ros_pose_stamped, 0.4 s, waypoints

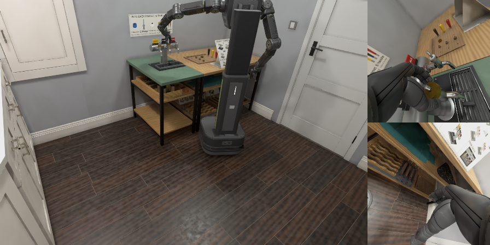R 163 -298 723, -7 -19 -98, 99 13 -10, 81, tips 13 -10 103, 18 89 104, 3 90 105, -11 90 102, -24 88 86. L 437 569 995, 0 -1 -100, -83 56 0, 38, tips 13 -14 104, 20 -65 105, 5 -64 106, -9 -36 47, -18 -35 43. Base. Camera -1841 671 1515, 83 -11 -55, -10 -99 5
right_pose: {position: {x: 0.1634, y: -0.2983, z: 0.7230}, orientation: {x: 0.651, y: 0.752, z: -0.094, w: 0.034}}
right_gripper: {position: 0.0806}
right_thumb: {thumb_x: 0.0126, thumb_y: -0.0104, thumb_z: 0.1033}
right_index: {index_x: 0.0177, index_y: 0.0890, index_z: 0.1042}
right_middle: {middle_x: 0.0034, middle_y: 0.0897, middle_z: 0.1053}
right_ring: {ring_x: -0.0105, ring_y: 0.0900, ring_z: 0.1022}
right_little: {little_x: -0.0236, little_y: 0.0879, little_z: 0.0857}
left_pose: {position: {x: 0.4365, y: 0.5688, z: 0.9948}, orientation: {x: 0.467, y: -0.884, z: 0.004, w: 0.003}}
left_gripper: {position: 0.0385}
left_thumb: {thumb_x: 0.0130, thumb_y: -0.0137, thumb_z: 0.1043}
left_index: {index_x: 0.0201, index_y: -0.0654, index_z: 0.1054}
left_middle: {middle_x: 0.0050, middle_y: -0.0642, middle_z: 0.1056}
left_ring: {ring_x: -0.0086, ring_y: -0.0357, ring_z: 0.0469}
left_little: {little_x: -0.0183, little_y: -0.0350, little_z: 0.0426}
base: {forward: 0.0000, left: 0.0000, turn_left: 0.000}

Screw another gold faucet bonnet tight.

right_pose: {position: {x: 0.1635, y: -0.2983, z: 0.7230}, orientation: {x: 0.651, y: 0.752, z: -0.093, w: 0.034}}
right_thumb: {thumb_x: 0.0125, thumb_y: -0.0103, thumb_z: 0.1033}
right_index: {index_x: 0.0178, index_y: 0.0890, index_z: 0.1043}
right_middle: {middle_x: 0.0033, middle_y: 0.0896, middle_z: 0.1053}
right_ring: {ring_x: -0.0106, ring_y: 0.0899, ring_z: 0.1022}
right_little: {little_x: -0.0237, little_y: 0.0878, little_z: 0.0858}
left_pose: {position: {x: 0.4368, y: 0.5692, z: 0.9936}, orientation: {x: 0.660, y: -0.752, z: -0.001, w: 0.006}}
left_thumb: {thumb_x: 0.0130, thumb_y: -0.0142, thumb_z: 0.1043}
left_index: {index_x: 0.0201, index_y: -0.0650, index_z: 0.1054}
left_middle: {middle_x: 0.0050, middle_y: -0.0645, middle_z: 0.1055}
left_ring: {ring_x: -0.0085, ring_y: -0.0342, ring_z: 0.0531}
left_little: {little_x: -0.0175, little_y: -0.0327, little_z: 0.0477}
base: {forward: -0.0001, left: 0.0001, turn_left: 0.000}
